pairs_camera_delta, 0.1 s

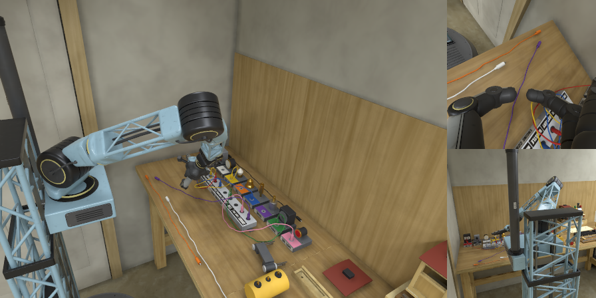R -193 147 1475, -50 46 73, 23 -74 63, 15, tips 0 -20 158, 30 124 157, 0 18 160, -30 125 157. Base. Camera 973, 5 -88 -47

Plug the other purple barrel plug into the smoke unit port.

position x=-36 y=-13 z=+32 rotation rx=-1.7 ry=+3.4 rz=+9.4 thumb thumb_x=+0 thumb_y=+0 thumb_z=+0 index index_x=+0 index_y=+0 index_z=+0 middle middle_x=+0 middle_y=+0 middle_z=+0 ring ring_x=+0 ring_y=+0 ring_z=+0 | base forward=+0 left=+0 turn_left=+0.0
